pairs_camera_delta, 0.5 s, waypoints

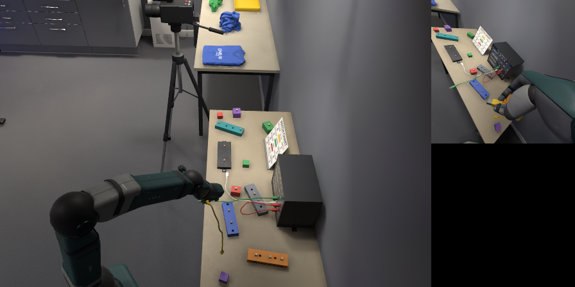R -31 209 1179, -26 58 77, 90 -13 41, 1, tips 15 35 123, 16 57 125, 7 45 63. Base. Camera 1423, 2 -69 -73

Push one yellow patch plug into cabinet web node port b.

position x=+15 y=-18 z=-10 rotation rx=+20.0 ry=+16.6 rz=+18.3 grip=-1 thumb thumb_x=+3 thumb_y=+29 thumb_z=-13 index index_x=+6 index_y=-29 index_z=-15 middle middle_x=+0 middle_y=+0 middle_z=+0 | base forward=+0 left=+0 turn_left=+0.0
